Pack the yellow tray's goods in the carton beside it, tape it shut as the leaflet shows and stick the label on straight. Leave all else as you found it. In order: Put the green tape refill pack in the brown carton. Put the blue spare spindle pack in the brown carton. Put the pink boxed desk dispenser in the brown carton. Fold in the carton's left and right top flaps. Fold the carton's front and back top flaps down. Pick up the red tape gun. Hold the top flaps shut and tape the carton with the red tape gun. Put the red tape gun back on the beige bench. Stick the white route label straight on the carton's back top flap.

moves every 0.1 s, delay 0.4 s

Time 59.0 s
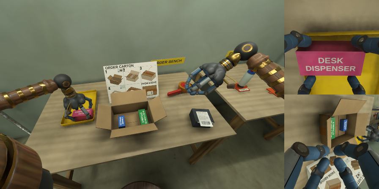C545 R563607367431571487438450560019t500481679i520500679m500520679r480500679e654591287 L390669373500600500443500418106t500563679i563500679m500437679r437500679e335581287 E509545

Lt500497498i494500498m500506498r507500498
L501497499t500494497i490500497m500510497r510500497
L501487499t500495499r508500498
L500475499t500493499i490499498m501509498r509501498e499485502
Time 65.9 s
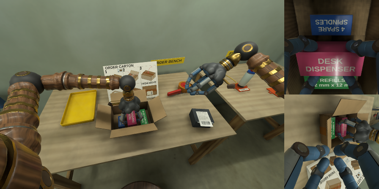C545 R563607367431571487438450560019t500481679i520500679m500520679r480500679e654591286 L479664361500600499417500557083t500551678i551500678m500449678r450500678e377579343 E509545

Lt500501500i501500500m500499500r499500500
Lt500501500m500499500r499500500
Lt500502500i502499500m501498500r498501500
Lt500503500i503499500m501498500r498501500
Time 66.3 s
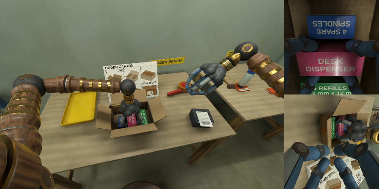C545 R563608367430571487438450560019t500481679i520500679m500520679r480500679e654591286 L479669361500600500418500557083t500552678i551500678m500449678r450500678e377582343 E509545

Lt500506500i506499500m501494500r494501500
Li507499500m501493500r493501500
Li504500500m501495500r495501500
hold
L500498499
L500491499
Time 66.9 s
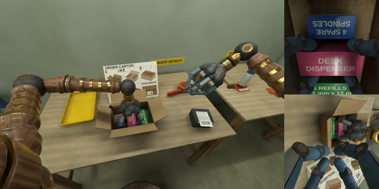C545 R563608367430571487438450560019t500481679i520500679m500520679r480500679e654591287 L479669362500600500417500556094t500557678i556500678m500444678r444499678e377583343 E509545

L499482499
L499471499
L500462499e499478502
L500459499e500476502
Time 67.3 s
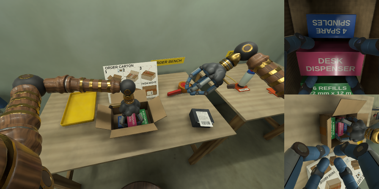C545 R563608367430571487438450560019t500481679i520500679m500520679r480500679e654591287 L479668361500600500417500556099t500559678i559500678m500441678r441500678e377582343 E509545

Re498500504 L498460500e498478499
L490460503502500497500e486483491
L481461506504500493500t500503500i504500500m500497500r496500500e472487478
L469464510505499489500t500504500
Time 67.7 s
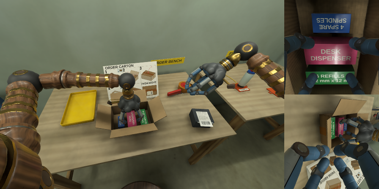C545 R563607367430571487438450560019t500481679i520500679m500520679r480500679e654591287 L479654362500600500417500556099t500559678i559500678m500441678r441500678e376573343 E509545

L461469513507498487500
L459477513508498486500t500507500i507500500m500493500r493500500
L461483513507498486500t500503500i504500500m500496500r497500500
L460486514508498486500t500507500i508500500m500492500r493500500e461527442
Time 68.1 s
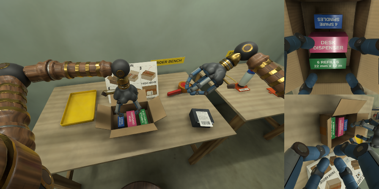C545 R563608367430571487438450560019t500481679i520500679m500520679r480500679e654591286 L473637364507600505417503556102t500561678i560500678m500440678r439500678e363567333 E509545

L458487515509498485500t500502500i503500500m500497500r497500500e466531438
L456486515509498484500t500507500i508500500m500492500r492500500e474537438
L456487515509498485500t500502500i502500500m500497500r497500500e483539444
L465490512507498488500t500507500i507500500m500493500r493500500e491533459
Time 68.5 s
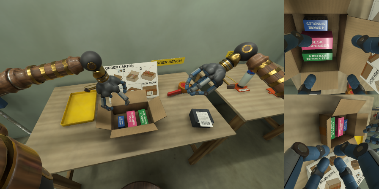C545 R563608367430571487438450560019t500481679i520500679m500520679r480500679e654591287 L457627371528595516418515555112t500566678i566500678m500434678r434500678e344576308 E509545

L476493508505498491500t500511500i511500500m500489500r489500500e496524472
L489496505503499495500t500516500i516500500m500484500r485500500
L498498501t500517500i518500500m500482500r483500500
Lt500518500i518500500m500482500r482500500
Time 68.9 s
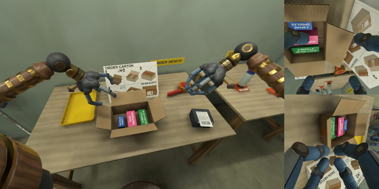C545 R563607367431571487438450560019t500481679i520500679m500520679r480500679e654591287 L439620378548583529421526556124t500572678i572500678m500428678r428500678e335592284 E509545

Lt500518500i518500500m500482500r482500500
Lt500516500i517500500m500483500r482500500
hold
L501500498r495500500
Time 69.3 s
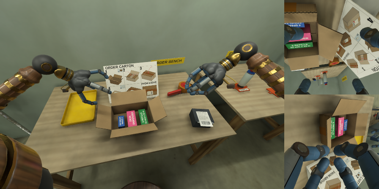C545 R563607367431571487438450560019t500481679i520500679m500520679r480500679e654591287 L434619380553578532422529556155t500588679i587500679m500413679r414500679e335595280 E509545

hold
hold
hold
hold
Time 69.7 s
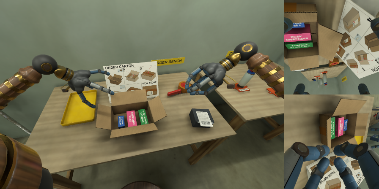C545 R563607367431571487438450560019t500481679i520500679m500520679r480500679e654591287 L434619380552579533422529556195t500609679i610500679m500390679r390500679e335595280 E509545

R496508498
R490519497
R485530497
R482538496e493523500
R480541496e493523499
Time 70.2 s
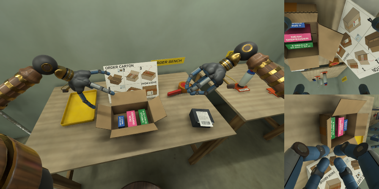C545 R563608367431571487438450560019t500481679i520500679m500520679r480500679e654592287 L434619380552579533422529556195t500610679i610500679m500390679r390500679e335595280 E509545

R480542495e492523499
R480542495e491523500
R481540496e490523500 L499501498
R483537496e490521500 L493512497
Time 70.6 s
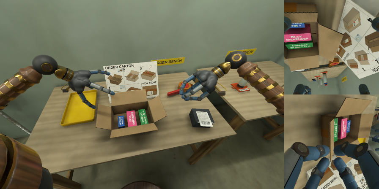C545 R556622366430571487438450560019t500481679i520500679m500520679r480500679e651602287 L434619380552579532422529556195t500610679i610500679m500390679r390500679e335595280 E509545

R485534496e491519500 L489524497
R487530496e492517500 L494526498
R489527497e493513500 L503523500
R492521498 L508523501
